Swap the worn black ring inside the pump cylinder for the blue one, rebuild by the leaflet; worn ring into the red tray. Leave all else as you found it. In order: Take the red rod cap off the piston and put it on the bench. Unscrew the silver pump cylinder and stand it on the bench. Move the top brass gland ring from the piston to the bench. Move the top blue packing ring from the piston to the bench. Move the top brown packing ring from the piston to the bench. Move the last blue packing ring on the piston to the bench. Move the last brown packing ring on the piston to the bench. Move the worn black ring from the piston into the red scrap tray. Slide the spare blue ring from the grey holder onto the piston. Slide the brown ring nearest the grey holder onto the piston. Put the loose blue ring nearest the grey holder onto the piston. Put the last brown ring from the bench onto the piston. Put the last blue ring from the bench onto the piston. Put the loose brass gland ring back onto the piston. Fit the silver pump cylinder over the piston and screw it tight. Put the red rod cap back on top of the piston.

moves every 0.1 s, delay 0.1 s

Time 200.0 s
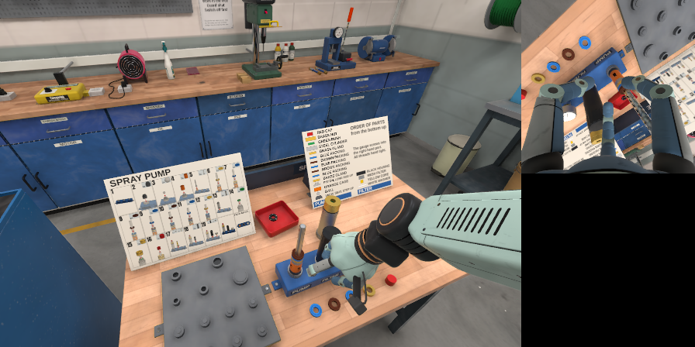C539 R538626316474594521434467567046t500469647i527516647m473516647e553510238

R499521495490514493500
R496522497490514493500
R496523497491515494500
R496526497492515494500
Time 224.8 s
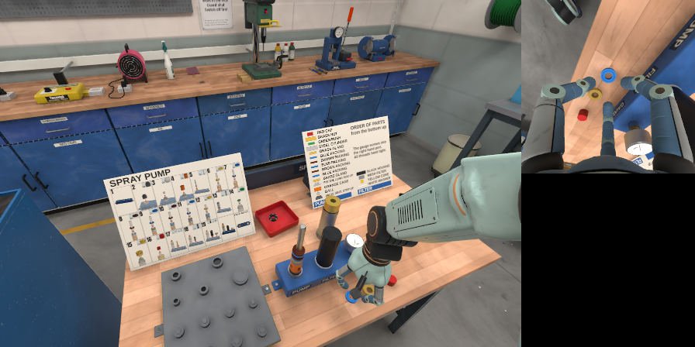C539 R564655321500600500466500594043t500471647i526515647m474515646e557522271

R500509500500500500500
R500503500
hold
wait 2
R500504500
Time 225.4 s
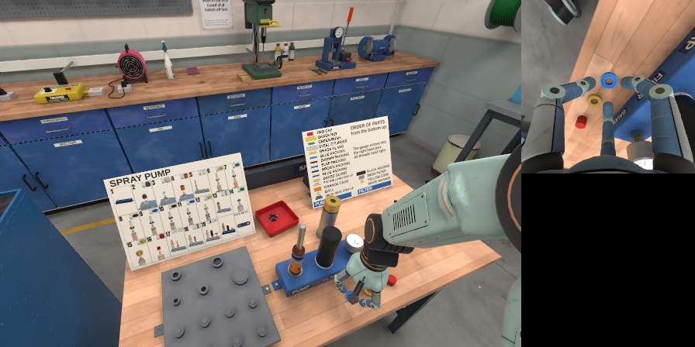C539 R564658321500600500466500594043t500471647i526515647m474515646e557523273

R500510501
R499514501
R499516501
R500513501
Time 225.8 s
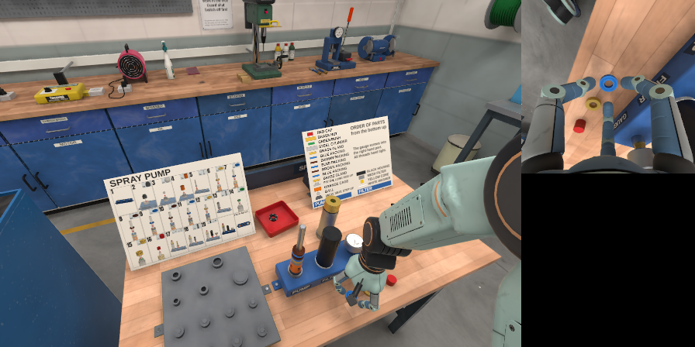C539 R564662322500600500466500594043t500471647i526515647m474515646e557526277

R500509500
R500504500
hold
Rt500506500i496498500m504498500
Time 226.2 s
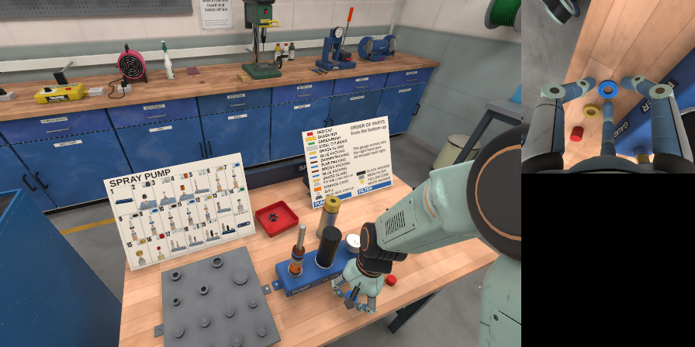C539 R564665322500600500466500594043t500471647i526515647m474515646e558528279

hold
R500501500i495498500m504498500
Rt500506500i495498500m504498500
Rt500506500i496498500m504498500
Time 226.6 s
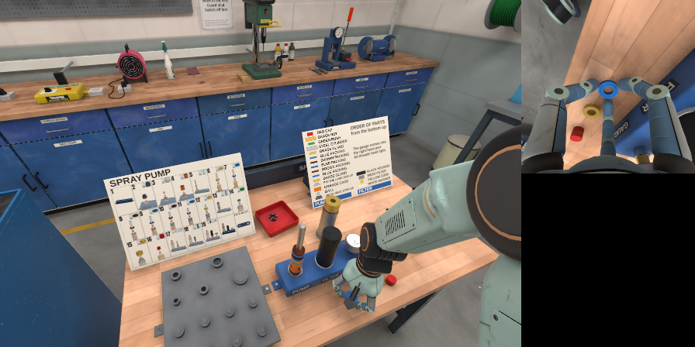C539 R564665322500600500466500594031t500477647i520512647m479512646e558528279

Rt500506500i496497500m504498500
Rt500506500i496497500m504498500
Rt500501499i500499500m504497500
Rt500505498i495497498m505497498
Rt500507497i492495496m507496497
R500501500t500507497m506497497
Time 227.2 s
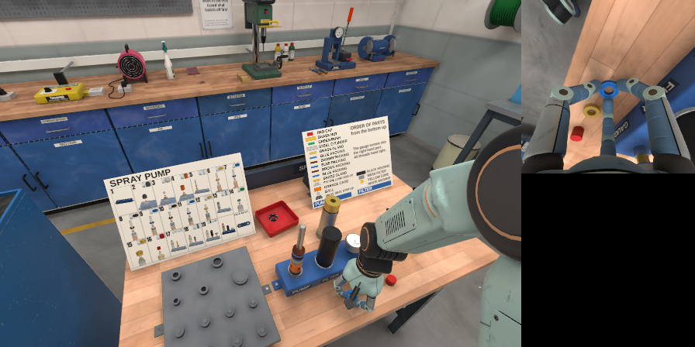C539 R564665322500600500466500594026t500480647i519511647m482511647e558527279

R500499500
R500498500
R500499500t500504499m505497498
Rt500503499i495497497m505497497
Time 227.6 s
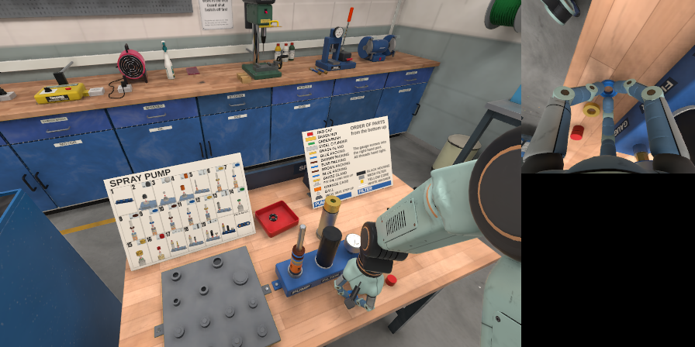C539 R564665322500600500466500594018t500485645i515508645m484509645e558527279

R500499500t500504499i494497497m506496497
Rt500505498i492496497m507496497
R500499500t500506497i491496496m509495496
R500498500t500507496i490495495m510495495
